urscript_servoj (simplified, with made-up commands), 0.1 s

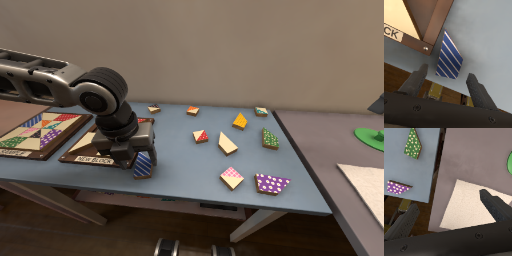R joints 125 68 -96 95 106 -115 4, 390 -380 223, 0 0 -100, 44 -90 0, 110. L joints 122 51 -117 136 103 -75 92, 301 170 52, 0 0 -100, 23 -97 0, 70. Torso joints 328. Base. Head 6 42. Camera 123 8 357, 73 7 -67, 10 -100 0
right: servoj([2.1842, 1.1896, -1.6754, 1.6556, 1.8543, -2.0155, 0.0637])
right: rq_move(0)
left: servoj([2.1238, 0.8814, -2.0403, 2.3700, 1.7918, -1.3137, 1.6092])
left: rq_move(92)
set_torso([0.328])
set_base([0.000, 0.000, 0.0000])
set_head([0.0988, 0.7405])

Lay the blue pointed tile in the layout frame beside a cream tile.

left: servoj([2.1069, 0.8758, -2.0487, 2.3667, 1.7715, -1.3012, 1.6127])
